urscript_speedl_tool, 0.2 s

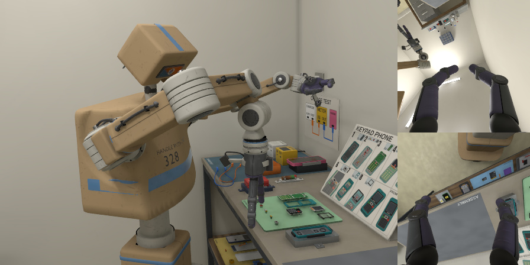R 122 394 913, 0 100 0, 30 0 95, 126, tips 0 -74 146, 0 74 147. L 421 151 1348, 10 -3 -99, 93 -34 11, 20, tips 0 19 146, 0 -18 146. Base. Camera 581, -1 21 98, 100 5 0

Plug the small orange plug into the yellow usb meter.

speedl(in_tool([0.000, 0.000, 0.000, 0.00, 0.00, 0.00]), a=5) # right
rq_move(0) # right
set_thumb([0.000, 0.000, 0.000]) # right
set_index([0.000, 0.000, 0.000]) # right
speedl(in_tool([0.029, 0.056, -0.035, -0.42, 0.00, -0.85]), a=5) # left
rq_move(215) # left
set_thumb([0.000, 0.000, 0.000]) # left
set_index([0.000, 0.000, 0.000]) # left
set_base([0.000, 0.000, 0.00])
